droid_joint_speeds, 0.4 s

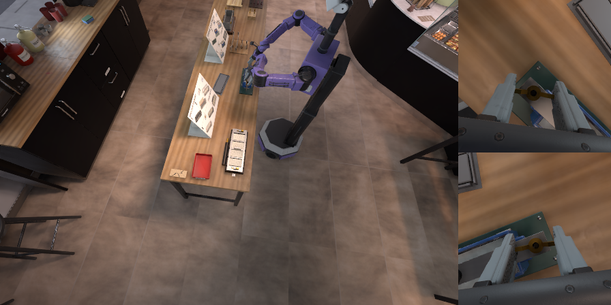R joints 96 31 67 100 44 67 54, 579 -83 132, 47 7 -88, 15 -99 0, 49. L joints 94 33 69 110 29 111 99, 487 163 132, 28 39 -87, 82 -58 1, 49. Torso joints 824. Base. Camera 82 1353 1367, 17 -38 -91, -88 -47 4

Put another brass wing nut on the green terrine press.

[0.01, -0.22, -0.01, -0.13, -0.12, 0.44, 0.56, 0.59, 0.05, 0.22, -0.07, 0.26, -0.08, -0.39, -0.38, 0.59, 0.000, 0.000, 0.000, 0.000]
